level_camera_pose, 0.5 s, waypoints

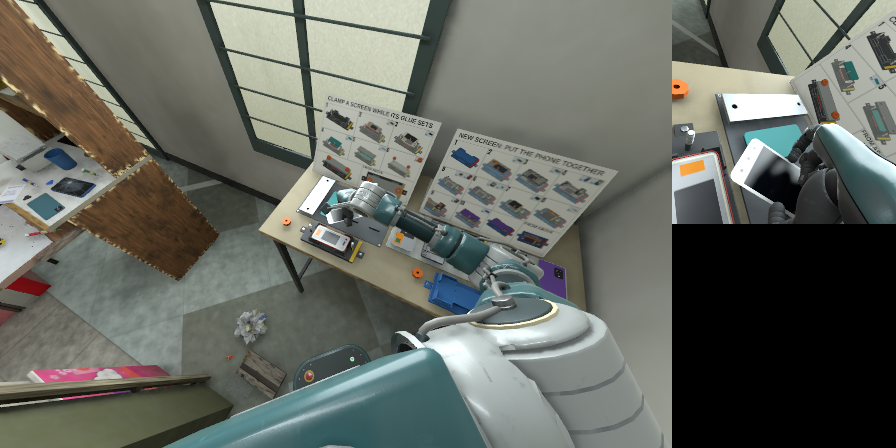R 23 628 438, -6 100 -2, -28 0 96, 31, tips 16 15 108, 16 79 109, 6 45 65, -10 42 57, -21 41 52. Base. Head -18 57. Camera 692, 0 84 54, 100 0 0
R506657359494600498472500596031t500500500i500500500m500500500r500500500l500500500 B500500500 E500500

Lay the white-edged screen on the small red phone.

R499657351494600501524501597016t500504499i500496499
